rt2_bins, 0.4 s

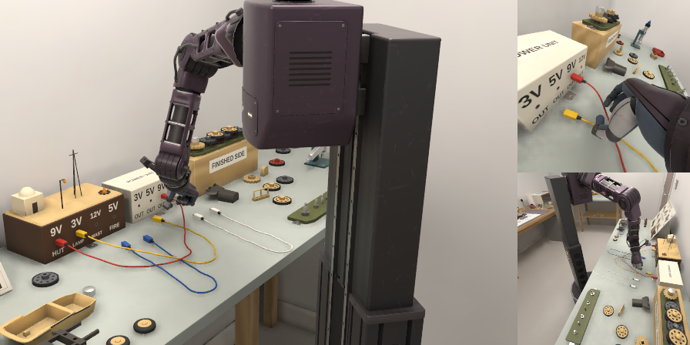R 201 -555 54, 27 -29 -92, -73 -69 0, 9, tips 15 24 91, 14 55 91, 5 36 62, -9 34 56, -18 33 50. Base. Camera 323 968 664, -21 -92 -32, -98 22 2

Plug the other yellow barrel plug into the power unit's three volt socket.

0 144 112 100 128 128 124 226 128 128 128 128 128 128 128 128 128 128 128 128 128 128 128 128 128 128
